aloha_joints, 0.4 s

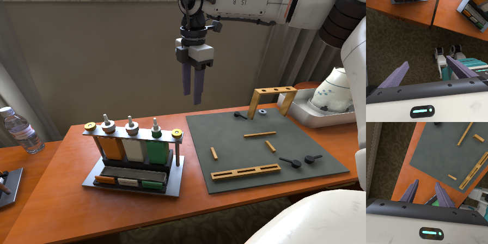R joints 131 44 -125 79 -65 90 122, 522 -340 177, 5 -5 -100, -99 9 -5, 56. L joints 6 138 33 99 -32 109 -147, 280 301 366, 0 0 -100, 0 -100 0, 128. Torso joints 208. Base. Head -34 37. Camera 142 -48 431, 66 -44 -61, -56 -83 0
[0.111, 2.401, 0.576, 1.736, -0.559, 1.906, -2.570, 1.00, 2.287, 0.774, -2.185, 1.384, -1.140, 1.578, 2.125, 0.44, 0.208, 0.000, 0.000, 0.000, -0.593, 0.652]

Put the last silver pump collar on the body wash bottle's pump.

[0.111, 2.403, 0.578, 1.733, -0.558, 1.908, -2.571, 1.00, 2.380, 1.201, -2.162, 1.817, -1.558, 1.581, 1.901, 0.44, 0.208, 0.000, 0.000, 0.000, -0.592, 0.652]
